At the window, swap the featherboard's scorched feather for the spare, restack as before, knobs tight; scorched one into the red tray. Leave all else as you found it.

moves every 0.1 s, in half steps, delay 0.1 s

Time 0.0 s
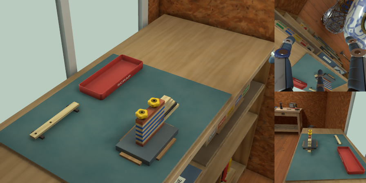C535 R624638495501600500466500406142t500418647i571541647m429541647e668549433

hold
B502502499
B506507497
B512515493
B518523490
B523529487
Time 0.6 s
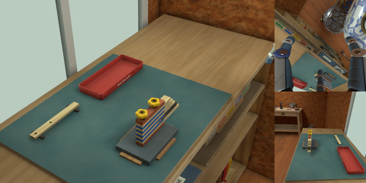C535 R620638493500600500465500406142t500418647i571541647m429541647e665549430

B528535484
B532540481
B536545480
B539548479
B541551477
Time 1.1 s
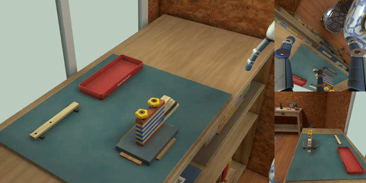C535 R598638481500600500458500409142t500418647i571541647m429541647e637549415

B542552476
B543552476
B542551476
B541550477
B538547479
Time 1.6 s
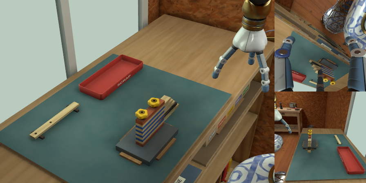C535 R574638471500600500451500413142t500418647i571541647m429541647e610549402

B535543480
B531539482
B527534485
B522527488
B516521490
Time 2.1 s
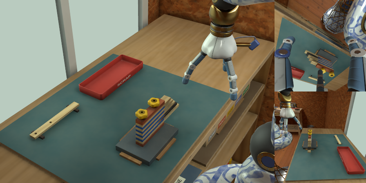C535 R552638463501600500444500417142t500418647i571541647m429541647e580549391

B510514494
B505506497
hold
hold
hold
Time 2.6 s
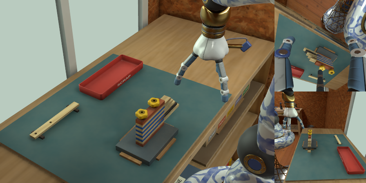C535 R549638462500600500443500418142t500418647i571541647m429541647e576549390

hold
hold
hold
hold
R500496500
R500486500e500486500
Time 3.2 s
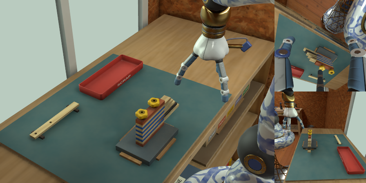C535 R549637462500600500443500418142t500418647i571541647m429541647e576549390

R500470500e500468500
R500456500e500458500
R500452500e501458498
R500456500e500460500
R500466500e498460501
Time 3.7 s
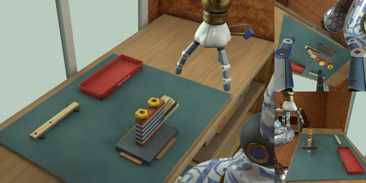C535 R549626462500600500443500418142t500418647i571541647m429541647e576539390

R500482500e497472503
hold
hold
hold
hold
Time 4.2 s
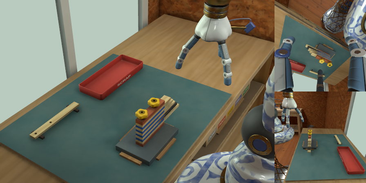C535 R549624462500600500443500418142t500418647i571541647m429541647e576535390

R494502498500532500500t500502500i499499500m501499500
R487506496500562500500t500507500i494497500m506497500
R477510494500572500500t500512500i490494500m510494500
R467514491500574500500t500511500i490495500m510495500
R460518489499574502500t500509500i491495500m509495500
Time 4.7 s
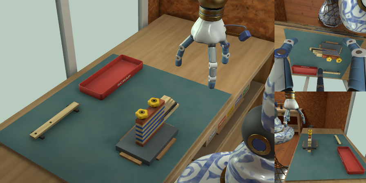C535 R545626461501600500413500450129t500427647i563536647m437536647e574535390

R452520487499572502500t500506500i491495500m509495500
R448522485500572500500t500505500i491494500m509494500
R446522487500574500500t500505500i491495500m509495500
R446522485499574502500t500506500i491495500m509495500
R448522485499574502500t500507500i491495500m509495500
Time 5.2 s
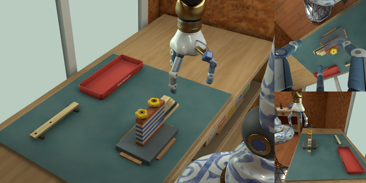C535 R530633456501600500403501525100t500438647i549528647m451528647e568535394

R448524485499574502500t500508500i491494500m510494500
R446524485499572502500t500508500i491495500m509495500
R448522485499572502500t500508500i496498500m504498500
R448522485499574502500t500508500i496498500m503498500
R448522485499574502500t500508500
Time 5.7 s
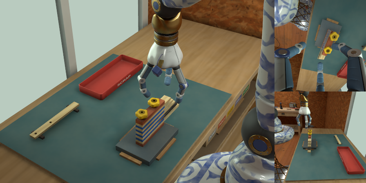C535 R517639453500600500437500577078t500449647i539523647m461523647e561535397

R450520486500572500500t500503500i494496499m507496499
R458518488500574500500t500513498i481489495m519489495
R465516490499574502500t500502499i499499499m501499499
R475510493501574502500t500501500i505503501m495503501
R483506495501566502500i510506502m490506502
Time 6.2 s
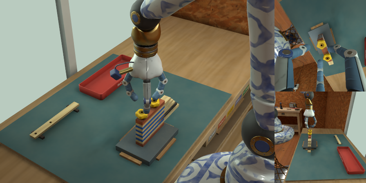C535 R505644449500600500502500600055t500460646i529517645m471517645e553537401

R492504498500542500500
R498500499
hold
R500498500499500502500
R500500500
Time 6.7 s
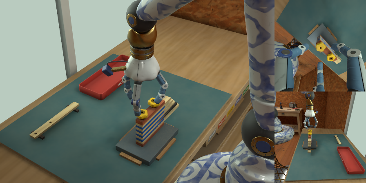C535 R503644449500600500527500596069t500457647i537521647m463521647e552537401

hold
R502502501t500503500i498499500m502499500
R502512501t500509500i493496500m507496500
R499524502t500512500i490494500m510494500
R499534502t500513500i490494500m510494500
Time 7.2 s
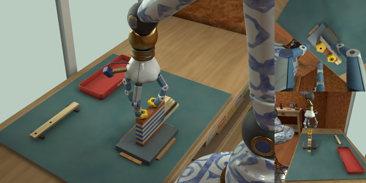C535 R503647449500600500527500596057t500464647i532519647m468518647e550537402

R502540501501500498500t500513500i490494500m510494500
R502532501t500513500i490494500m510494500
R500522500t500506500i490494500m510494500
R500510500t500501500i495497500m505497500
Rt500502499i499499499m501500499
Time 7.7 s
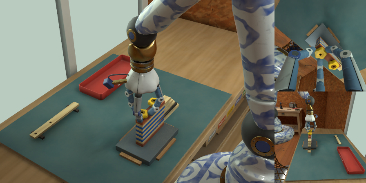C535 R503654449500600500527500596031t500476647i521512648m480511647e546539405

Rt500507497i494497497m505497497
R500502500500492500500t500512496i488494495m510495495
R502502501500452500500t500514495i485492493m514492494
R502500501500412500500m514493494
R501500502501394498500i486491493
R501500502501390498500
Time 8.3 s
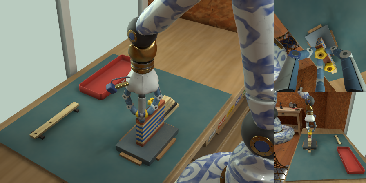C535 R503655449500600500483500598028t500479647i520512646m481511646e547539406

R500500500500392500500
R500502500500400500500
R500502500500438500500
R500500500500478500500
hold
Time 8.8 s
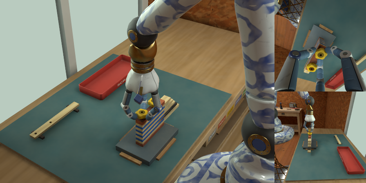C535 R503655449500600500418500557028t500479647i520512646m481511646e548539407

hold
Rt500506498i493495497m507496497
R500500500t500499500i499500500m501500500
Ri501500500m499500500
R499500504t500498500i501501500m499501500
R497498520t500498500i502501500m498501500
R491498539t500498500i502501500
R482498551t500492499i507504500m493504500
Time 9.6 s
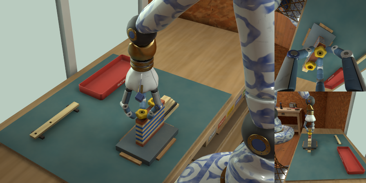C535 R503654453501600500417500556038t500471648i523514647m478512647e547539409

R471500550t500492498i508504500m492505500
R455500527t500495497i506503500
R449500498
R457500467m499501500
R465498438t500505499
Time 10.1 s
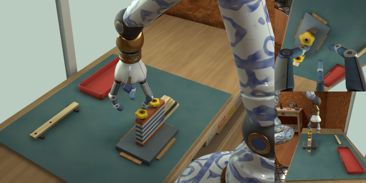C535 R493654459500600501417500555050t500469644i530517647m470517647e540542413

R496500432
R533502455t500491503
R553502490t500491503
R553500517t500491503
R537500546
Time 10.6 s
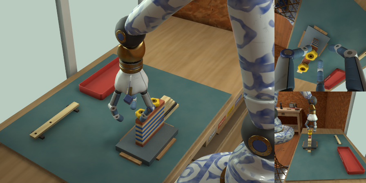C535 R499654450500600501417500556055t500462647i530517647m470517647e546539408

R514500556
R484500543t500503500
R462500525t500504500
R454500495t500504500
R455500469t500506499
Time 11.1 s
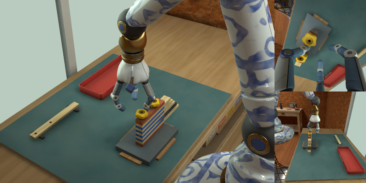C535 R495654460501600501417500556054t500464647i530517647m470517647e541542414

R469500441t500504499
R499500435t500496501
R535500458t500493502
R552500485t500491503
R553500519t500490503
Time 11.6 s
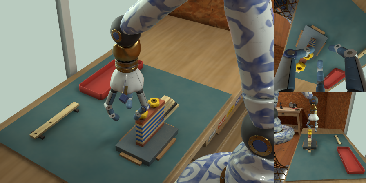C535 R494654448500600501417500556048t500472645i530517647m470517647e543540408

R545500548t500492502
R514502556
R483500547t500501499
R462500523t500503499
R453500497t500504499
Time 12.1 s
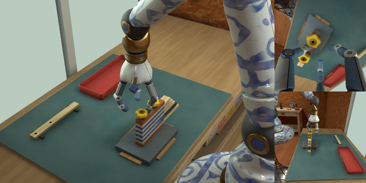C535 R497654460500600500417500556055t500462647i530517647m470517647e542542413

R459500468t500504499
R467500439t500505499
R501500438t500496501
R533500455t500493502
R551500487t500491503
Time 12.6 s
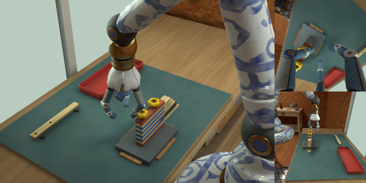C535 R493654449500600501417500556048t500473645i530517647m470517647e543540408

R556500516t500490503
R541500547t500493502
R515502558t500498500
R484500543t500501500
R462498525t500503499
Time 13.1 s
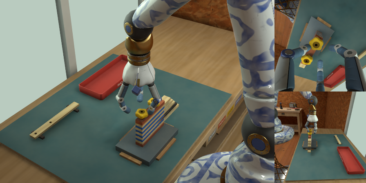C535 R499654459500600500418500557055t500462648i530517647m470517647e544541412

R454500495t500504499
R455500469t500506499
R471500442t500503499
R501500436t500496501
R533500457t500492502
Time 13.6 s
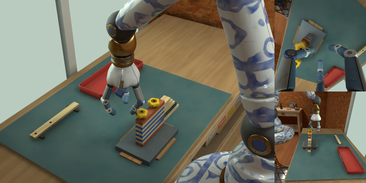C535 R491653451500600501417500556047t500474645i530517647m470517647e541541410

R552502485t500490502
R553502517t500489502
R545500548t500491502
R514500556
R485500546t500501500
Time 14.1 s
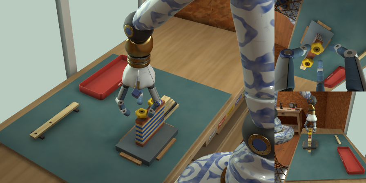C535 R501653455500600500418500557056t500461647i530517647m470517647e546540409

R463500521t500504500
R453500497t500505499
R459500470t500505499
R465500440t500507499
R499500435t500498501
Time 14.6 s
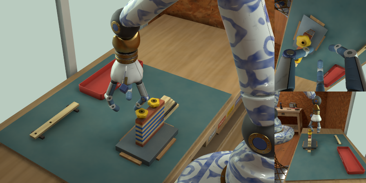C535 R491653454501600501417500556048t500473645i530517647m470517647e540542411

R533500455t500493502
R551500487t500491502
R556500516t500490502
R543500547t500492502
R517502559
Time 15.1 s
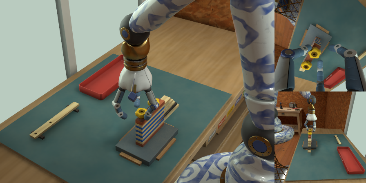C535 R501653453500600500418500557055t500462647i530517647m470517647e546539408

R483502545t500501500
R460500524t500503500
R454498495t500504499
R455498469t500505499
R471500442t500502499
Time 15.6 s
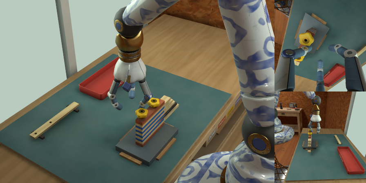C535 R492653458500600500417500556049t500470646i530517647m470517647e540542412

R503502438t500496501
R534502460t500494502
R552500483t500494502
R554502499t500496501
R546504505
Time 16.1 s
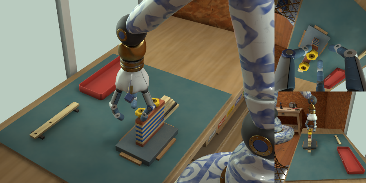C535 R500653449500600501417500557053t500465647i530517647m470517647e546539407

R528502504
Rt500501500
hold
hold
Rt500507500i495497500m505497500
hold
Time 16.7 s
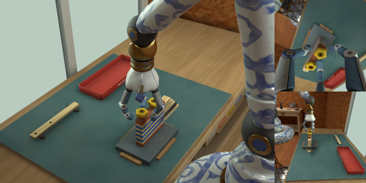C535 R503654449500600500418500557051t500466647i529517647m471517647e548538406

Rt500507500i495497500
Rt500507500i495497500m505497500
Rt500507500i495497500m505497500
Rt500507500i495497500m505497500
Rt500507500i495497500m505497500
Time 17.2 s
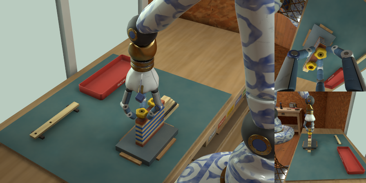C535 R503654449500600500417500556033t500477648i522513647m479512647e548538406

Rt500501499i499499499m505497500
Rt500504498i497498498m501499499
Rt500507497i493495497m505497497
Rt500511496i488493495m509495495
Rt500509496i490494496m508495496
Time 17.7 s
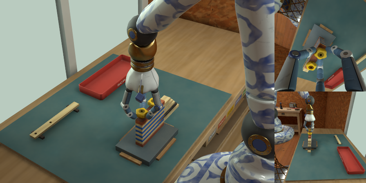C535 R503654449500600500417500556029t500479647i521512647m481511646e548538406

R500500500500474500500t500509497
R498498499501430498500
R498498499501402498500t500509497i490494496m508495497
R498498499500394500500t500510496i489493495m509495496
R498496499500418500500t500511496i488492495m511494496
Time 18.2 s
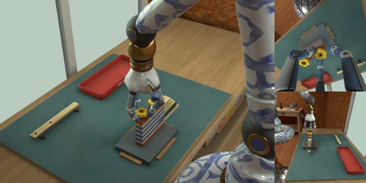C535 R503653449501600501400501494029t500479647i521512647m481511646e549538407

R500490500500460500500m511494495
R500484500i488492495
R500482500t500509496i489493495m510495496
R500486500t500508497i491494497m508495497
R500492500i491494496
